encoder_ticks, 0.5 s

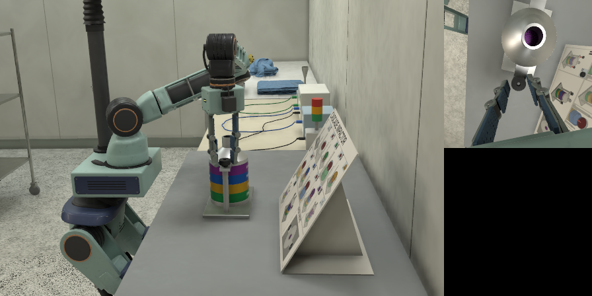R joints 160 -72 67 107 65 105 148, 360 -251 1027, -1 0 -100, 89 46 -1, 40. Torso joints 304. Base. Camera 502 -1590 1442, -10 95 -28, 99 10 -4
3874,1225,2811,3269,2785,3246,3727,40,304,0,0,2048

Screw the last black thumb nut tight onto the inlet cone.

3792,1475,2970,3266,2607,3026,3183,40,303,0,0,2048
